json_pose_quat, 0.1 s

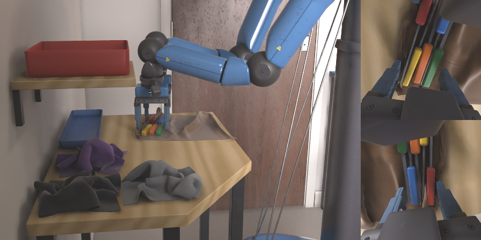R 523 -76 34, 1 8 -100, 99 -13 0, 58. L 547 40 27, -1 -8 -100, -99 13 0, 74. Base. Camera 638 1354 402, -13 -96 -27, -99 13 0
{"right": {"position": [0.523, -0.076, 0.034], "rotation": [0.030, -0.750, -0.660, -0.031], "gripper": 0.058}, "left": {"position": [0.547, 0.040, 0.027], "rotation": [0.033, 0.660, -0.750, 0.027], "gripper": 0.074}, "base": [0.000, 0.000, 0.000]}

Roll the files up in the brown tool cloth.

{"right": {"position": [0.525, -0.078, 0.052], "rotation": [0.025, -0.750, -0.660, -0.035]}, "left": {"position": [0.547, 0.042, 0.047], "rotation": [0.033, 0.661, -0.750, 0.027]}}
